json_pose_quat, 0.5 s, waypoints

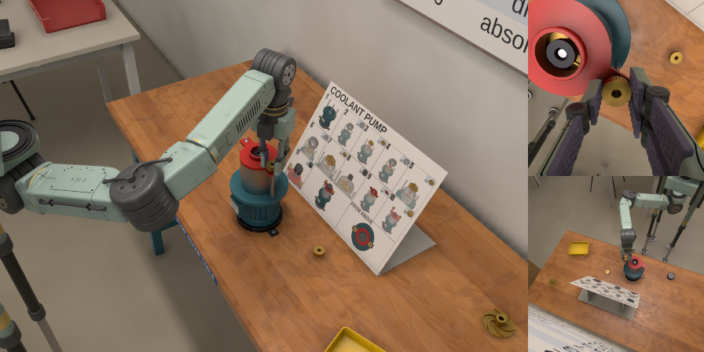R 761 -100 984, 0 0 -100, 65 -76 0, 26. Base. Camera 390 -959 1809, 28 68 -68, 93 -38 0
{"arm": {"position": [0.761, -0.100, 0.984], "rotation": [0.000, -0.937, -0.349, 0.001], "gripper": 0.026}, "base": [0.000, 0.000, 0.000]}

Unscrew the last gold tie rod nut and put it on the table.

{"arm": {"position": [0.761, -0.102, 0.984], "rotation": [0.000, -0.580, -0.814, 0.001], "gripper": 0.022}}
